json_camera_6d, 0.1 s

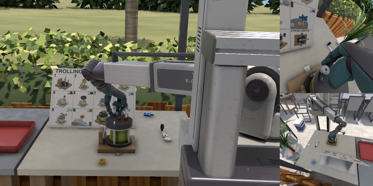R -108 83 1386, -3 96 29, 84 -13 52, 21, tips 10 28 122, 24 63 123, 7 66 123, -8 29 71, -17 30 60. Base. Camera 621, 3 -96 -29
{"arm": {"position": [-0.108, 0.083, 1.386], "rotation": [-0.534, -0.259, 0.805, 0.845, -0.130, 0.519], "gripper": 0.021, "thumb": [0.010, 0.028, 0.122], "index": [0.024, 0.063, 0.123], "middle": [0.007, 0.066, 0.123], "ring": [-0.008, 0.029, 0.071], "little": [-0.017, 0.030, 0.060]}, "base": [0.000, 0.000, 0.000]}

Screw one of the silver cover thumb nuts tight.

{"arm": {"position": [-0.108, 0.083, 1.384], "rotation": [-0.861, -0.171, 0.479, 0.508, -0.235, 0.829], "gripper": 0.034, "thumb": [0.013, 0.022, 0.121], "index": [0.024, 0.070, 0.123], "middle": [0.006, 0.073, 0.122], "ring": [-0.008, 0.030, 0.073], "little": [-0.017, 0.030, 0.062]}, "base": [0.000, 0.000, 0.000]}
